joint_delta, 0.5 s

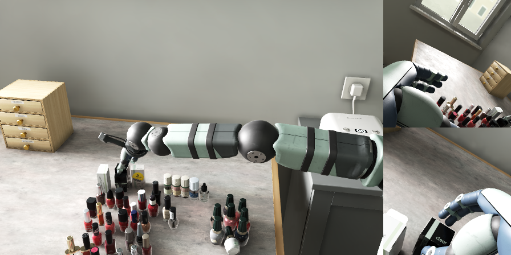R joints 101 0 -19 29 21 -45 78, 742 -368 68, 43 7 -90, 6 -100 -5, 39, tips 13 13 104, 20 65 105, 5 65 105, -8 34 55. L joints 132 57 38 123 -12 16 9, 536 96 228, 21 -97 -15, -97 -22 4, 81, tips 13 10 103, 18 -89 104, 3 -89 105, -11 -90 102. Torso joints 564. Camera 401 441 665, 15 -86 -48, -99 -17 0

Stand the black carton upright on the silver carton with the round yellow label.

R504499503509502505499491t500505500i500495500m500495500r500500500
